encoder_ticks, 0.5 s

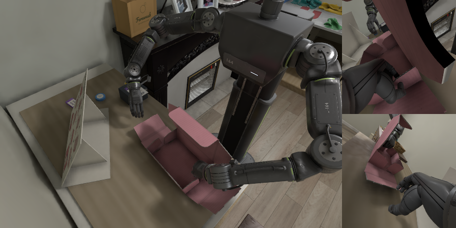R joints 22 72 -48 98 119 -35 -68, 447 -292 86, 12 20 -97, 51 83 23, 42, tips 13 12 105, 18 67 106, 3 67 105, -10 67 102, -23 69 92. L joints 64 40 -94 84 109 -55 -56, 447 122 49, -22 7 -97, -1 100 7, 0, tips 15 -29 90, 17 -41 89, 5 -37 52, -9 -36 47, -18 -35 43. Torso joints 773. Base. Camera 824 305 824, -48 -48 -73, -73 69 2
2297,2863,1499,3167,3397,1647,1269,42,13,12,105,18,67,106,3,67,105,-10,67,102,-23,69,92,2780,2507,981,3001,3287,1423,1413,0,15,-29,90,17,-41,89,5,-37,52,-9,-36,47,-18,-35,43,773,0,0,2048

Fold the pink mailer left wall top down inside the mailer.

2295,2773,1473,3106,3422,1654,1173,47,13,9,105,18,70,106,3,70,105,-10,70,102,-23,71,92,2772,2502,981,2986,3289,1424,1401,1,17,-47,80,20,-28,81,5,-38,52,-9,-35,47,-18,-35,43,772,0,0,2048
